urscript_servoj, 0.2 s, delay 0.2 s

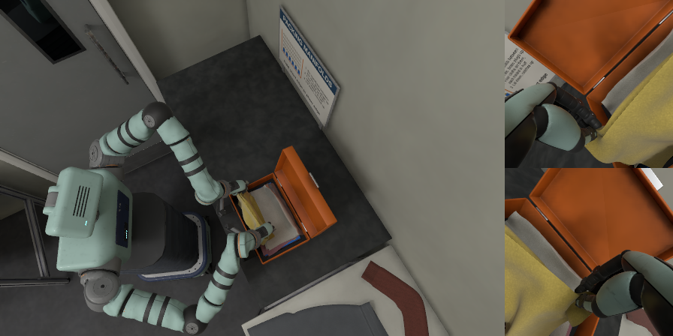R joints 74 40 -40 90 84 -95 58, 609 -89 164, 3 1 -100, 90 43 3, 0, tips 12 37 104, 19 47 106, 4 45 106. L joints 134 38 -120 105 -119 76 -84, 533 74 157, 3 2 -100, -90 -43 -4, 0, tips 8 -40 101, 17 -44 104, 3 -53 104. Torso joints 225. Base. Camera 627 -246 1319, -3 33 -94, 99 -10 -7
servoj([1.2962, 0.7054, -0.7011, 1.5786, 1.4600, -1.6532, 1.0045]) # right
rq_move(255) # right
set_thumb([0.012, 0.037, 0.104]) # right
set_index([0.019, 0.047, 0.106]) # right
set_middle([0.004, 0.045, 0.106]) # right
servoj([2.3366, 0.6665, -2.0968, 1.8283, -2.0752, 1.3247, -1.4627]) # left
rq_move(255) # left
set_thumb([0.008, -0.040, 0.101]) # left
set_index([0.017, -0.044, 0.104]) # left
set_middle([0.003, -0.053, 0.104]) # left
set_torso([0.225])
set_base([0.000, 0.000, 0.0000])

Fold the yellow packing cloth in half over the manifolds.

servoj([1.3153, 0.7119, -0.6974, 1.5772, 1.4699, -1.6688, 1.0217]) # right
set_thumb([0.014, 0.048, 0.099]) # right
set_index([0.017, 0.036, 0.102]) # right
set_middle([0.004, 0.040, 0.102]) # right
servoj([2.3547, 0.6798, -2.0909, 1.8201, -2.0602, 1.3247, -1.4943]) # left
set_thumb([0.016, -0.058, 0.091]) # left
set_index([0.017, -0.030, 0.096]) # left
set_middle([0.004, -0.047, 0.101]) # left
